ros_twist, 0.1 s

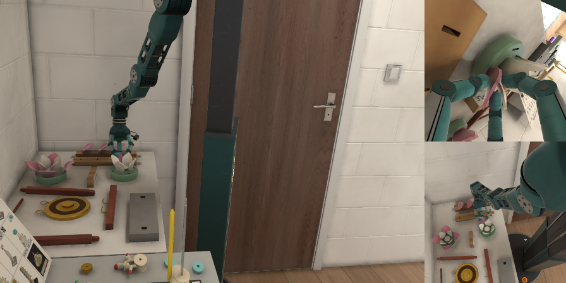R 312 -158 64, -28 72 -63, -27 57 77, 19, tips 0 -18 152, 16 9 152, -15 9 152. Base. Camera -198 1366 699, 8 -94 -33, -99 -11 7

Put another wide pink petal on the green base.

twist: {linear: {x: 0.006, y: -0.028, z: 0.010}, angular: {x: 0.00, y: 0.00, z: 0.00}}
gripper: {position: 0.019}
thumb: {thumb_x: 0.000, thumb_y: 0.000, thumb_z: 0.000}
index: {index_x: 0.000, index_y: 0.000, index_z: 0.000}
middle: {middle_x: 0.000, middle_y: 0.000, middle_z: 0.000}
cmd_vel: {linear: {x: 0.000, y: 0.000}, angular: {z: 0.00}}
